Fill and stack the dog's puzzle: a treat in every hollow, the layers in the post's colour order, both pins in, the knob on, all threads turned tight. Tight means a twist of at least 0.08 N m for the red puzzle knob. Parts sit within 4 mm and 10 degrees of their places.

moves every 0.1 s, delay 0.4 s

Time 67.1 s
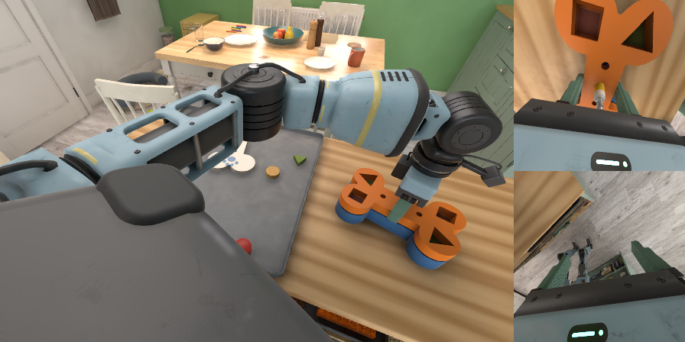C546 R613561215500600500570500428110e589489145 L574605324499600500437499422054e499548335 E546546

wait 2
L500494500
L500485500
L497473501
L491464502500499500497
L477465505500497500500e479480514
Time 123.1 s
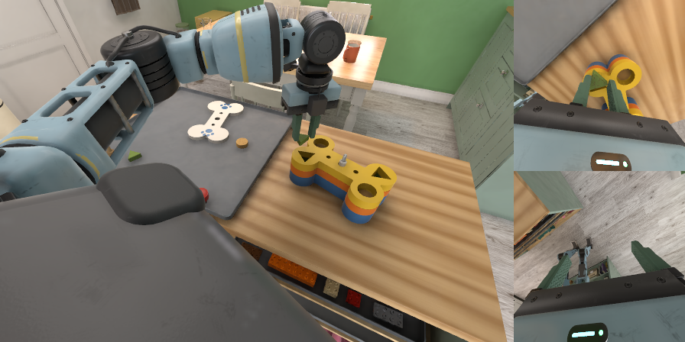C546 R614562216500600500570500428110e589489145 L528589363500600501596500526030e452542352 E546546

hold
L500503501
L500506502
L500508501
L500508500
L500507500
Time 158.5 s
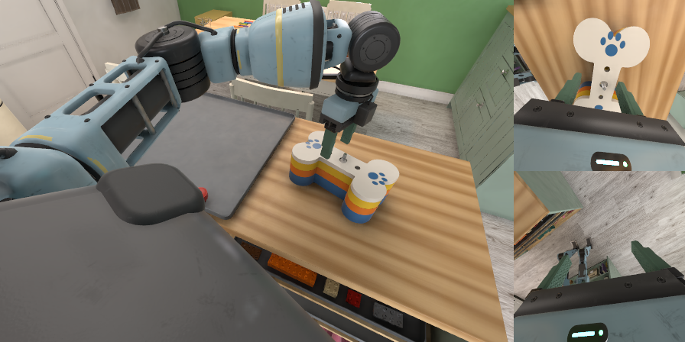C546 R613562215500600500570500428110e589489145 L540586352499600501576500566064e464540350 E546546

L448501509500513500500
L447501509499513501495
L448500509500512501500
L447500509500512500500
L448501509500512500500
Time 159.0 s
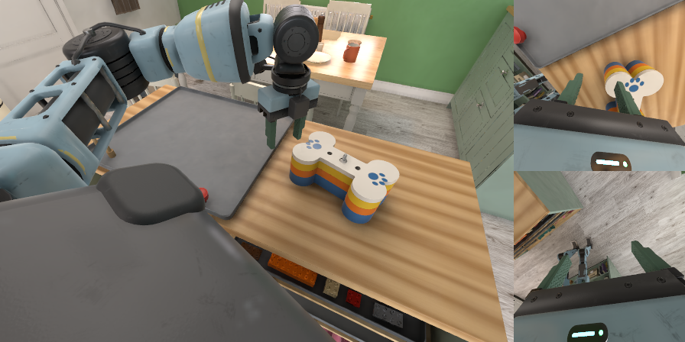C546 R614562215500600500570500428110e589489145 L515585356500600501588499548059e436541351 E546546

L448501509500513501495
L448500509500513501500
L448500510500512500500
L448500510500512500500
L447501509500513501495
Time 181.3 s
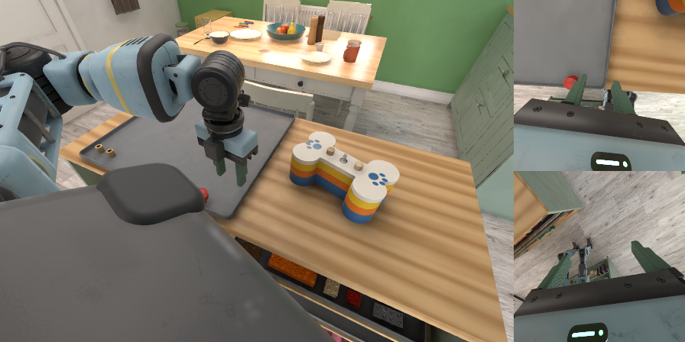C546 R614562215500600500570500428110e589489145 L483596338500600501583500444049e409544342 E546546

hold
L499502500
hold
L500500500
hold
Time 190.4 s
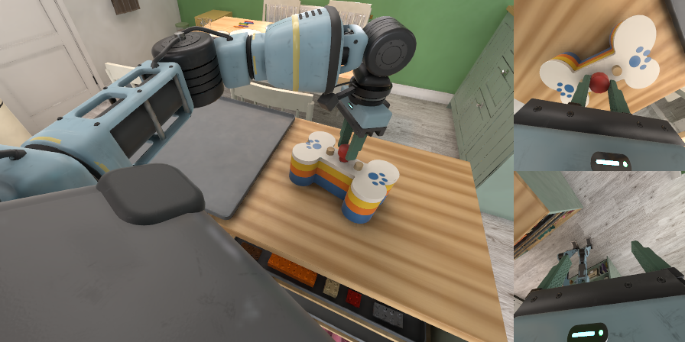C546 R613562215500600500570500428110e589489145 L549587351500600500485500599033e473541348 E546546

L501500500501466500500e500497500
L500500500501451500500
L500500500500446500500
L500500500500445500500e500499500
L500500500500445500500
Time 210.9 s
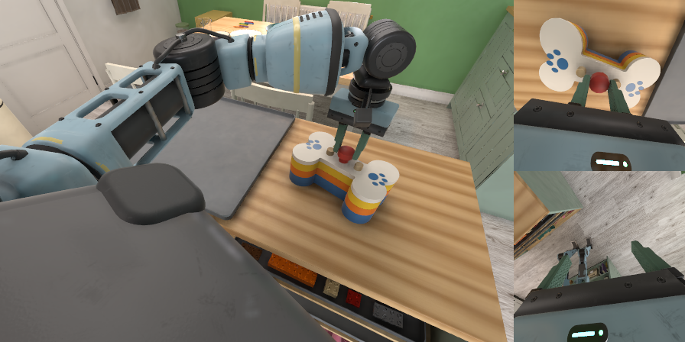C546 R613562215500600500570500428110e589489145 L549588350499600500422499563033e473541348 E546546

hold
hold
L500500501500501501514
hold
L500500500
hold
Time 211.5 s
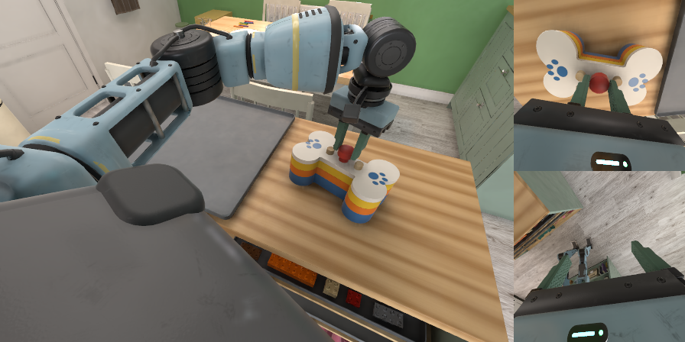C546 R613561215500600500570500428110e589489145 L549588350500600500433500574034e473540348 E546546

L500497500
L500492500
L500481499
L499469498500500500503
L493462493500500500517
L482463485e484482502
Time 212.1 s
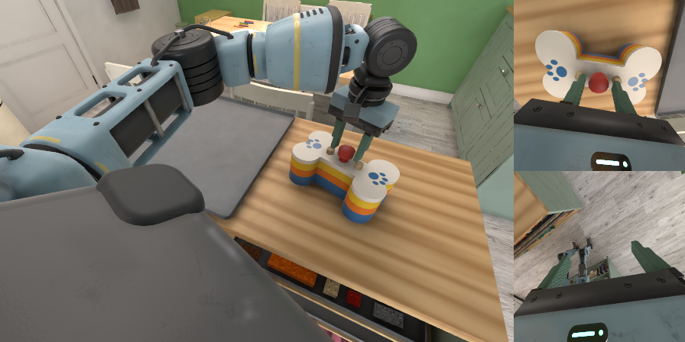C546 R613561215500600500570500428110e589489145 L549587350499600500433499574048e473540348 E546546

L473471479500500500512e477485504
L469481476e473493505
L474489479499500500504e478497504
L482495486e487497502
L491497492
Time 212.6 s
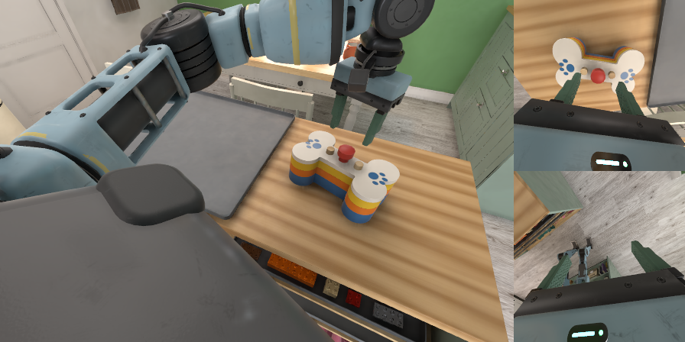C546 R613561215500600500570500428110e589489145 L545571347499600500433499574065e470533348 E546546

L496500496
hold
hold
hold
hold
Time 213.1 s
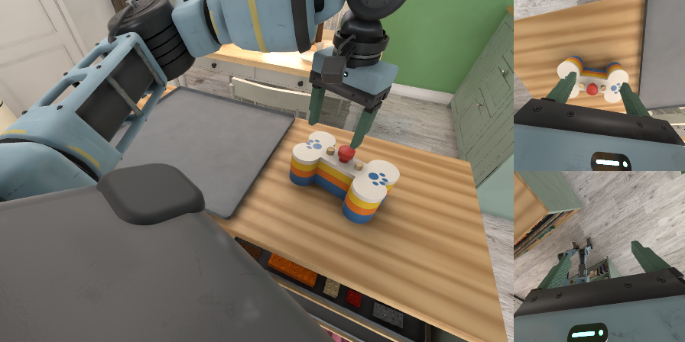C546 R613562215500600500570500428110e589489145 L534566338499600500433499574080e461531349 E546546

hold
hold
hold
hold
hold
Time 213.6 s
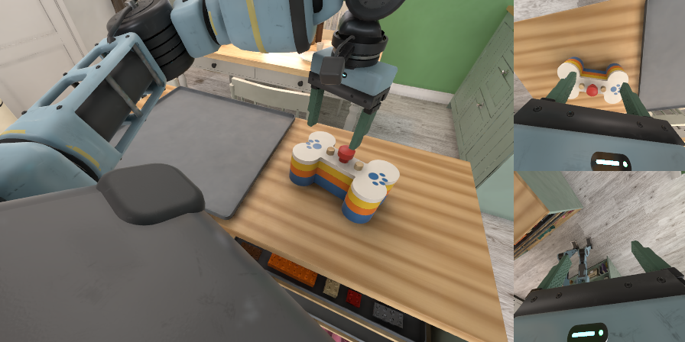C546 R613562215500600500570500428110e589489145 L533566338499600500433499574080e461531349 E546546

hold
hold
hold
hold
hold
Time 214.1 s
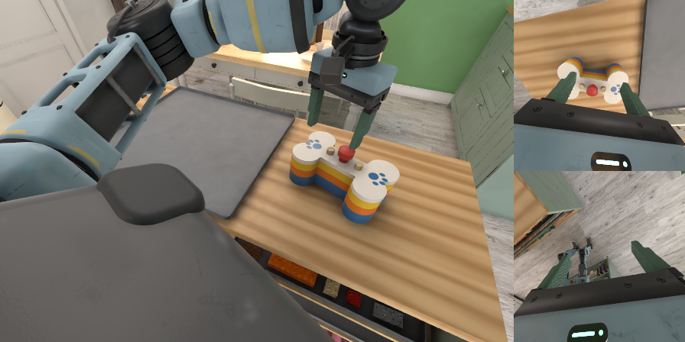C546 R613562215500600500570500428110e589489145 L533566338499600500433499574080e461531349 E546546

done
